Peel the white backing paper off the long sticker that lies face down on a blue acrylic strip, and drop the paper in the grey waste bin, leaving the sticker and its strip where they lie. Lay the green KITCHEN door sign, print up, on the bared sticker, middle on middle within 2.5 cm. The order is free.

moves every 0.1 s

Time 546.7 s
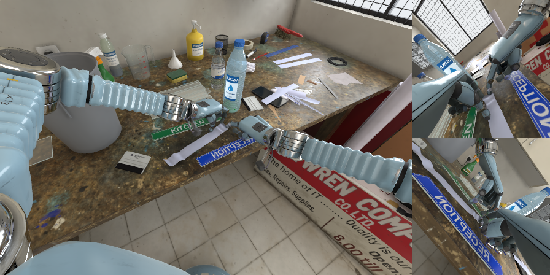C549 R537629363510597524444486582000t535619586i532667627m506562569r491558563l479558557e602564270 L511623374505600505427507432019t517441628i516382628m507430582r491437572l480439562e422542318 E517549

L496500496t499506500i500493500
L496500495t499513500i500486500
Ri500499501 L495501495t500506500i500495500
L495501496t500513499i500488500
Ri500498501 L496500496t500506499i500495499
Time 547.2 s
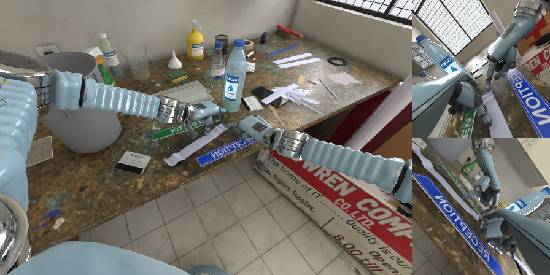C549 R537629363510597524444485582000t535619586i532668627m506562569r491558563l479558557e602564270 L508624372505600505427507432038t516454628i516368628m507431582r491437572l480439562e419543316 E517549

Ri500497501 L496500496t500510499i500490500
Ri501500500 Lt500507499i500494500
Ri500497501 L498501499
hold
Ri500496502
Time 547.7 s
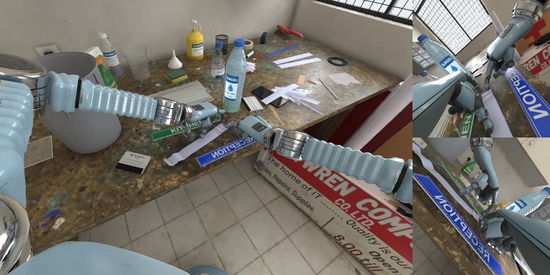C549 R537629363510597524444486582000t535619586i532667627m506562569r491558563l479558557e602564270 L507624370505600505427507432055t516466627i516357628m507431581r491437572l480439562e418543315 E517549

hold
Ri500497501
hold
hold
hold
Ri500498502
hold
hold
Ri501498502
hold
hold
Ri500498501
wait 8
Ri500497501
hold
hold
Ri500498501 L501500499
L502503497500499500500
R500502499 L503506494499498501500
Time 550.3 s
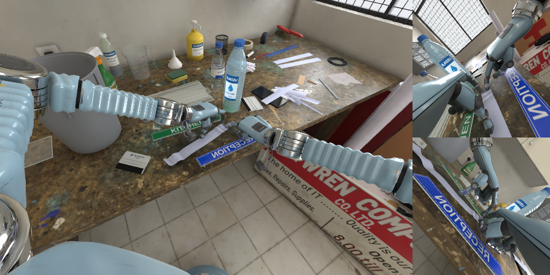C549 R537629363510597524444486582000t535619586i532667627m506562569r491558563l479558557e602564270 L507624370505600505427507432055t516466627i516357628m507431581r491437572l480439562e418544315 E517549

L502507495498499502500
L501507499498500503500
L502505501497500503500
L502504500496500504500
L501502500497500503500
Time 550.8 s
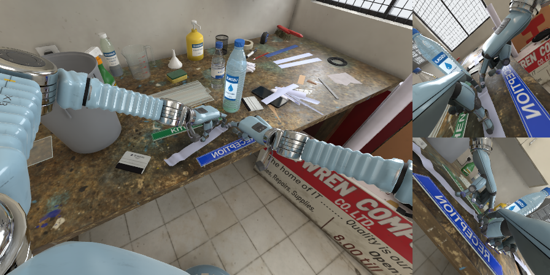C549 R537629363510597524444485582000t535619586i532667627m506562569r491558563l479558557e602565270 L508627369501600500428501431056t516466627i516356628m507431581r491437572l480439562e422541318 E517549

hold
L499502500
Ri500497502
hold
hold
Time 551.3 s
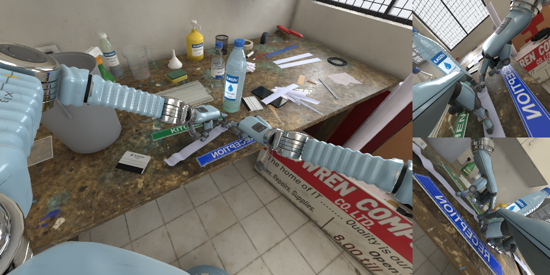C549 R537629363510597524444485582000t535619586i531667627m506562569r491558563l479558557e602565270 L508627369499600499427499431056t516466627i516356627m507431581r491437572l480439562e423541318 E517549

Ri501498502
hold
Lt500499500i500501500
Ri501497502
L499502499t500498500i500502500
